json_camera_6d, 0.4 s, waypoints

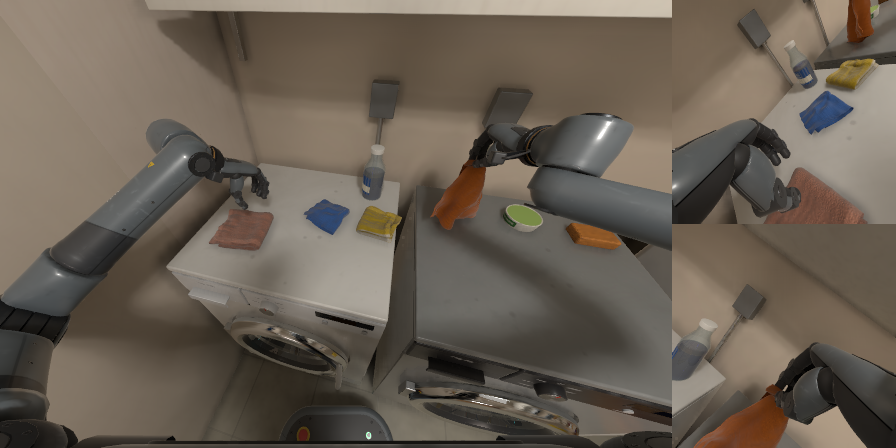R 334 -146 527, 1 32 95, 8 -94 32, 0, tips 18 45 121, 25 61 125, 6 59 125, -13 53 121. L -224 -68 606, 0 70 71, -56 59 -58, 41, tips 16 -18 123, 26 -76 124, 6 -76 124, -15 -76 121. Base. Head 0 46. Camera 1365, 0 -70 -72
{"right": {"position": [0.334, -0.146, 0.527], "rotation": [-0.997, -0.067, 0.038, 0.076, -0.944, 0.320], "gripper": 0.000, "thumb": [0.018, 0.045, 0.121], "index": [0.025, 0.061, 0.125], "middle": [0.006, 0.059, 0.125], "ring": [-0.013, 0.053, 0.121]}, "left": {"position": [-0.224, -0.068, 0.606], "rotation": [0.825, 0.402, -0.396, -0.565, 0.588, -0.579], "gripper": 0.041, "thumb": [0.016, -0.018, 0.123], "index": [0.026, -0.076, 0.124], "middle": [0.006, -0.076, 0.124], "ring": [-0.015, -0.076, 0.121]}, "base": [0.000, 0.000, 0.000], "head": [-0.001, 0.801]}

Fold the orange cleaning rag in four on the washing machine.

{"right": {"position": [0.319, -0.144, 0.468], "rotation": [-1.000, -0.005, -0.020, 0.000, -0.971, 0.240], "gripper": 0.000, "thumb": [0.019, 0.060, 0.114], "index": [0.024, 0.045, 0.119], "middle": [0.006, 0.051, 0.121], "ring": [-0.013, 0.054, 0.121]}, "left": {"position": [-0.225, -0.068, 0.606], "rotation": [0.825, 0.403, -0.396, -0.565, 0.589, -0.578], "gripper": 0.041, "thumb": [0.016, -0.018, 0.123], "index": [0.026, -0.076, 0.125], "middle": [0.006, -0.075, 0.125], "ring": [-0.016, -0.076, 0.121]}, "base": [0.000, 0.000, 0.001], "head": [-0.001, 0.801]}
